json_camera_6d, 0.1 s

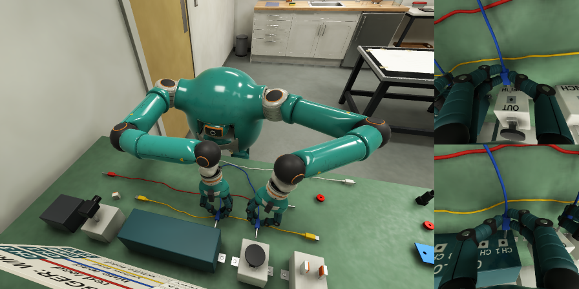R 5 219 641, 13 83 55, 98 -1 -21, 7, tips 0 -14 145, 12 9 146, -12 11 147. L 133 239 618, -17 77 61, 87 41 -28, 8, tips 0 10 143, 12 -15 144, -12 -14 147. Base. Camera 1499, -3 -73 -68
{"right": {"position": [0.005, 0.219, 0.641], "rotation": [0.169, -0.562, 0.810, 0.977, -0.010, -0.211], "gripper": 0.007, "thumb": [0.000, -0.014, 0.145], "index": [0.012, 0.009, 0.146], "middle": [-0.012, 0.011, 0.147]}, "left": {"position": [0.133, 0.239, 0.618], "rotation": [0.467, -0.484, 0.740, 0.867, 0.415, -0.276], "gripper": 0.008, "thumb": [0.000, 0.010, 0.143], "index": [0.012, -0.015, 0.144], "middle": [-0.012, -0.014, 0.147]}, "base": [0.000, 0.000, 0.000]}

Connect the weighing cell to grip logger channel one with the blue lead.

{"right": {"position": [0.003, 0.219, 0.640], "rotation": [0.170, -0.561, 0.810, 0.977, -0.010, -0.212], "gripper": 0.000, "thumb": [0.000, 0.003, 0.137], "index": [0.012, -0.004, 0.140], "middle": [-0.012, -0.005, 0.140]}, "left": {"position": [0.132, 0.240, 0.616], "rotation": [0.467, -0.483, 0.741, 0.867, 0.414, -0.276], "gripper": 0.000, "thumb": [0.000, -0.004, 0.136], "index": [0.012, -0.008, 0.142], "middle": [-0.012, 0.003, 0.140]}, "base": [0.000, 0.000, 0.000]}
